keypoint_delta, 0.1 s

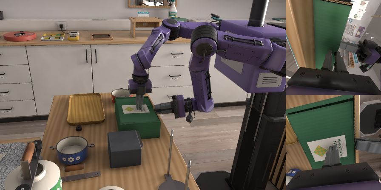R -1 512 981, -1 100 0, 98 1 19, 0. L 83 532 998, -98 18 1, -18 -98 -4, 14. Base. Camera 603, 1 42 91, 100 -3 0

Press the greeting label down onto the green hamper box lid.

R522503505499501499508500501 L498500500501506500499497500 B500500500
